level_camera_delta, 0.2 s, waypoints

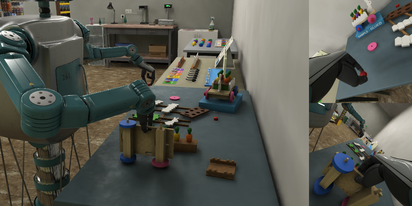R -29 427 985, 2 98 21, 21 -21 95, 5, tips 17 41 122, 23 62 126, 6 59 125. L -36 479 1789, 0 100 0, -99 0 -11, 6, tips 15 -32 124, 16 -61 125, 7 -45 63. Base. Camera 1403, 0 32 95, 100 0 0

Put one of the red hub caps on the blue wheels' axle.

R503501506500498500495t500507498i499495499m500497499 L500500500500500500494t501489497i502512496m500500500 B500500494
